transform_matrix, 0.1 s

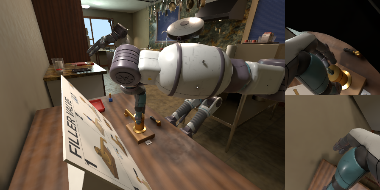R 752 -230 333, 62 69 -36, 54 -72 -44, 119, tips 21 -14 152, 30 130 154, 6 130 155. L 694 341 93, 1 -1 -100, 50 87 0, 50, tips 22 -23 153, 34 -93 155, 9 -93 155. Camera 886 757 375, -41 -82 -39, -89 45 -1
right matrix: 0.567 0.537 0.625 0.752 -0.080 -0.719 0.691 -0.230 0.820 -0.442 -0.365 0.333; gripper: 0.119; thumb: 0.021 -0.014 0.152; index: 0.030 0.130 0.154; middle: 0.006 0.130 0.155
left matrix: -0.868 0.496 0.007 0.694 0.496 0.868 -0.006 0.341 -0.009 -0.002 -1.000 0.093; gripper: 0.050; thumb: 0.022 -0.023 0.153; index: 0.034 -0.093 0.155; middle: 0.009 -0.093 0.155

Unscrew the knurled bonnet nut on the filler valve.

right matrix: 0.567 0.538 0.624 0.751 -0.080 -0.718 0.692 -0.230 0.819 -0.443 -0.364 0.333
left matrix: -0.539 0.843 -0.007 0.694 0.843 0.539 0.007 0.341 0.009 -0.002 -1.000 0.093; gripper: 0.041; thumb: 0.022 -0.027 0.153; index: 0.034 -0.087 0.155; middle: 0.009 -0.088 0.155
